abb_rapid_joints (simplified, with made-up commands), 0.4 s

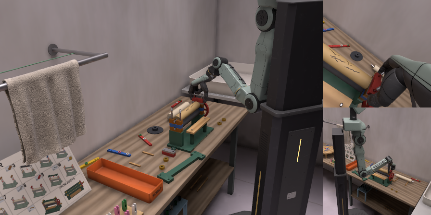R joints -7 1 117 19 -85 -29, 523 138 199, 0 0 -100, 77 64 0, 45, tips 19 12 149, 19 100 150, 8 52 89, -14 48 80. Torso joints 745. Base. Camera -1041 852 866, 88 -27 -39, -31 -95 -3
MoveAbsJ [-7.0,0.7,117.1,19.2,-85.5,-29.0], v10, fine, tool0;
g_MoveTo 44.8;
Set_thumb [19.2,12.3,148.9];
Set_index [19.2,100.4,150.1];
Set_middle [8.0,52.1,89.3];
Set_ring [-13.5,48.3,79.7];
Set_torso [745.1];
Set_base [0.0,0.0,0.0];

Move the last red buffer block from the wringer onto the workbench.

MoveAbsJ [-7.0,0.8,117.7,19.1,-86.1,-28.7], v10, fine, tool0;
g_MoveTo 28.5;
Set_thumb [20.5,26.2,147.9];
Set_index [21.4,84.4,149.1];
Set_middle [8.1,52.2,83.7];
Set_ring [-13.5,48.4,74.1];
Set_base [0.1,0.0,0.0];
